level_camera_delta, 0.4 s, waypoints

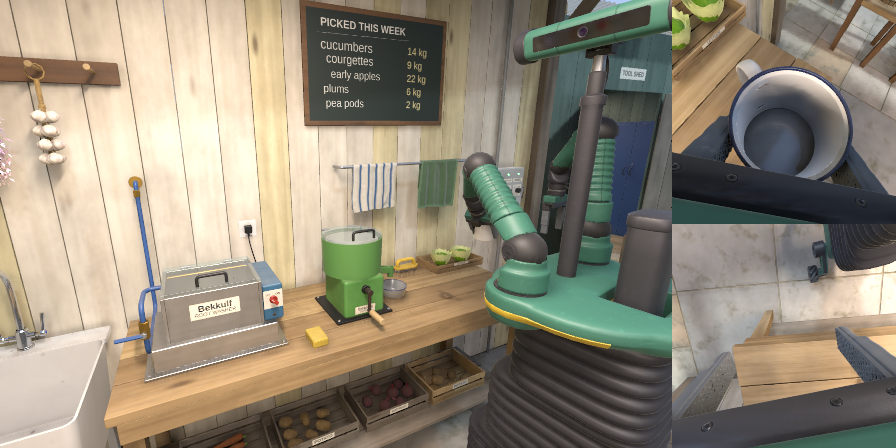R 914 390 1397, 0 100 0, -84 0 -54, 110. L 670 432 1483, 45 77 46, 71 0 -71, 81. Base. Camera 1643, 0 25 97, 100 2 0

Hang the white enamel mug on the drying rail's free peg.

R501401499 L500401499500500500490
